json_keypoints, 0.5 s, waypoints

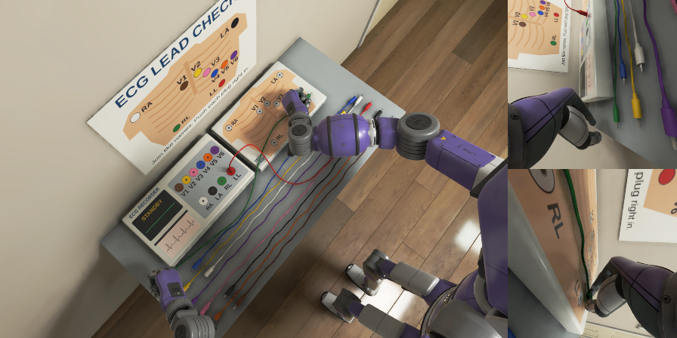R 639 -263 46, -4 -82 -57, 99 -10 8, 1, tips 14 35 124, 16 57 125, 7 44 67, -10 41 60. L 590 444 60, 50 50 -71, -72 69 -2, 5, tips 15 -32 124, 16 -62 125, 6 -43 74, -10 -40 66. Base. Camera 401 243 1054, 20 -21 -96, -75 -66 -1
{"right": {"points": [644.0, -165.0, 114.4, 628.7, -262.4, 45.2, 649.2, -264.5, 46.7], "thumb": [13.6, 34.8, 124.0], "index": [16.1, 57.2, 125.3], "middle": [6.7, 43.7, 66.8], "ring": [-10.1, 41.0, 59.7]}, "left": {"points": [530.5, 384.7, 145.1, 581.3, 453.3, 59.8, 599.6, 435.6, 60.3], "thumb": [15.4, -32.1, 124.2], "index": [15.7, -62.0, 125.3], "middle": [6.5, -43.1, 74.1], "ring": [-10.0, -40.3, 65.6]}, "base": [0.0, 0.0, 0.000]}

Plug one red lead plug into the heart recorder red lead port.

{"right": {"points": [643.4, -165.4, 129.7, 628.9, -262.3, 59.7, 648.7, -264.4, 61.3], "thumb": [16.5, 46.8, 121.0], "index": [17.7, 47.3, 122.1], "middle": [6.7, 44.7, 63.9], "ring": [-10.1, 41.4, 57.4]}, "left": {"points": [530.7, 384.7, 145.7, 581.6, 453.2, 60.4, 599.8, 435.6, 60.9], "thumb": [15.3, -32.2, 124.2], "index": [15.1, -61.2, 125.8], "middle": [6.5, -43.2, 74.2], "ring": [-10.0, -40.7, 66.0]}, "base": [-0.6, 0.5, 0.000]}
